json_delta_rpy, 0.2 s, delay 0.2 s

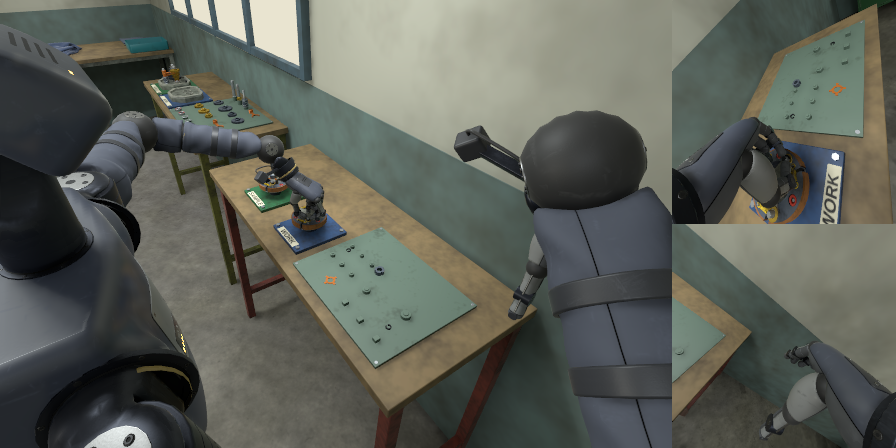R 504 -275 356, 0 0 -100, 100 0 0, 96, tips 15 -12 123, 21 106 124, 4 106 125, -13 107 122, -28 104 102. L 538 355 61, 0 0 -100, -65 76 0, 2, tips 18 -34 106, 18 -57 108, 7 -45 62, -10 -43 56, -22 -42 51. Base. Camera 131 -389 672, 45 67 -60, 83 -56 0

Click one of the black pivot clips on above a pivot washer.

{"left": {"position": {"x": -0.2, "y": 0.1, "z": 4.0}, "grip": 0.00}}
